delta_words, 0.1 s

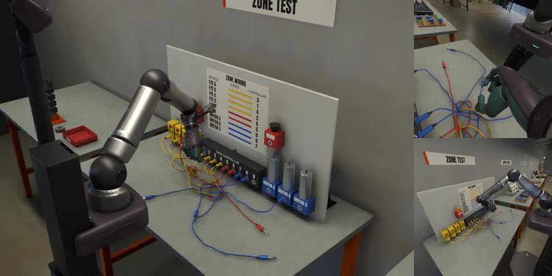R -32 887 1576, 39 91 -12, -29 0 -96, 14, tips 17 26 107, 17 67 108, 6 43 74, -10 40 66, -21 39 59. Base. Camera 1077, -1 45 89, 100 2 0

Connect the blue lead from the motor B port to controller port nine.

R left 7 down 28 near 15 cw 19 tipright 1 close 1t500500500i499501500m500500500r500500499l500500500 B500500500
